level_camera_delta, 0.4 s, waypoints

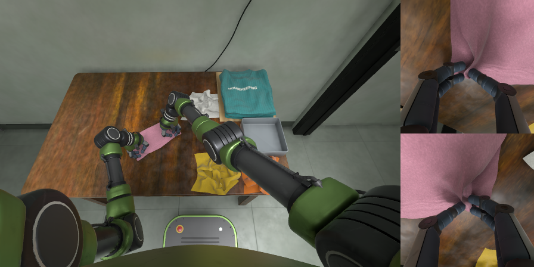R -145 838 476, 2 100 1, 83 -3 56, 5, tips 0 -12 145, 12 10 146, -12 12 146. L -297 838 370, -2 100 -1, 80 2 60, 5, tips 0 11 144, 12 -11 145, -12 -12 145. Base. Head 0 60. Camera 859, 0 87 50, 100 0 0

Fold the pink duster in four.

R494501496500500500495t500510496i500492497m500492498 L506500504500500500495t500493497i500506498m500506498 B500500500 E501500
